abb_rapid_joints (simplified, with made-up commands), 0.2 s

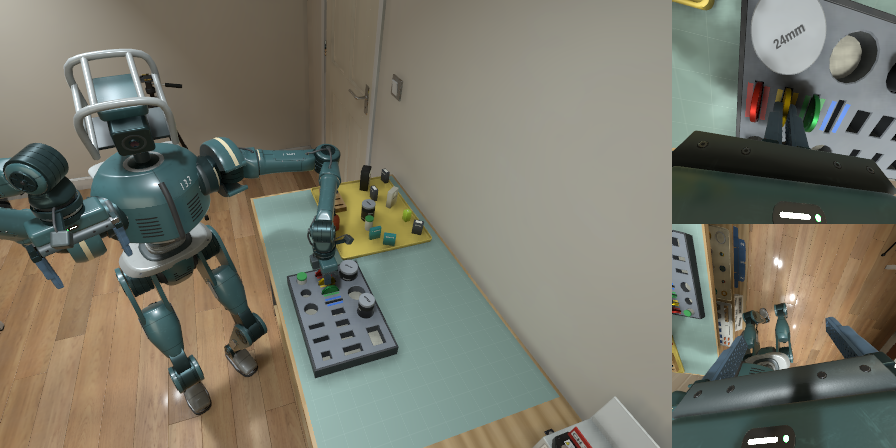R joints 158 40 -120 94 -41 106 -133, 355 -218 455, 0 0 -100, 0 -100 0, 110. L joints 82 65 -94 112 -101 81 113, 417 310 54, 3 5 -100, 91 -42 1, 6. Torso joints 382. Base. Camera 1002 -220 984, -54 52 -66, 68 73 2
T_ROB_R: MoveAbsJ [158.1,40.2,-120.3,93.7,-40.6,106.5,-133.1], v10, fine, tool0;
T_ROB_R: g_MoveTo 110.0;
T_ROB_L: MoveAbsJ [81.8,65.4,-94.2,111.9,-101.0,81.4,112.8], v10, fine, tool0;
T_ROB_L: g_MoveTo 6.3;
Set_torso [381.6];
Set_base [0.0,0.0,0.0];

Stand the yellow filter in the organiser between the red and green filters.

T_ROB_L: MoveAbsJ [81.7,65.4,-94.2,111.9,-101.1,81.3,112.9], v10, fine, tool0;
T_ROB_L: g_MoveTo 15.3;
Set_base [-0.1,0.0,0.0];
